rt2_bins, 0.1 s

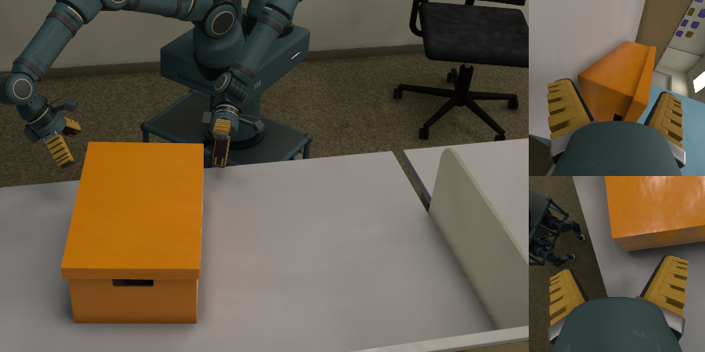R 77 -752 141, 47 33 -82, 58 -81 0, 87. L 333 -529 110, 40 -85 -34, 20 -28 94, 85. Camera 1230 -1840 1272, -40 68 -61, 84 54 5

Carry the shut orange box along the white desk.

1 128 128 128 128 128 128 1 128 128 128 128 128 128 6
